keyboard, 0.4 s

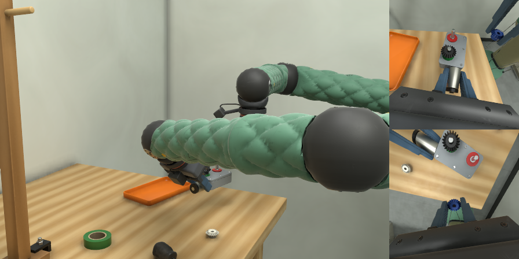R 150 346 1128, 0 100 0, -5 0 100, 30. L 23 393 1099, 46 70 54, 76 0 -65, 26. Camera 478, 0 22 98, 100 -1 0

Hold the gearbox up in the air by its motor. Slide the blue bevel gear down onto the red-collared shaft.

R> a47 r45 w25 e7 x30 L> a32 r14 w17 e22 x26
